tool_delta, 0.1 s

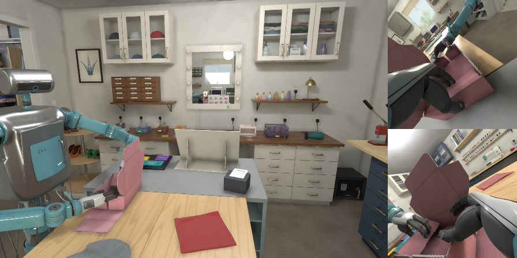R -401 507 923, 19 14 97, 98 -12 -17, 53, tips 18 14 125, 21 81 126, 5 82 126. L -377 533 1106, 0 100 -8, -1 8 100, 50, tips 15 -15 124, 21 -79 125, 4 -83 125. Base. Camera 585, 0 22 97, 100 1 0

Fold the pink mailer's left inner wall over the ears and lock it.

R495500500500500501501t497499500i500500500m499500500 L500501509492500500487t501491499i500504500m500503500 B500500500
